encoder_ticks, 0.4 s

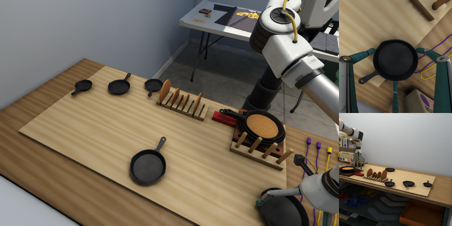R joints 63 42 -75 60 74 -77 -45, 658 -426 36, 0 0 -100, 45 89 0, 135, tips 0 -73 200, 65 37 199, -64 37 199. Torso joints 486. Base. Camera 715 -824 596, -66 18 -73, 20 98 6
2761,2522,1194,2735,2888,1174,1535,135,0,-73,200,65,37,199,-64,37,199,486,0,0,2048

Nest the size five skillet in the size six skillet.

2769,2534,1198,2759,2889,1157,1550,116,0,-56,200,41,24,201,-41,24,201,486,0,0,2048
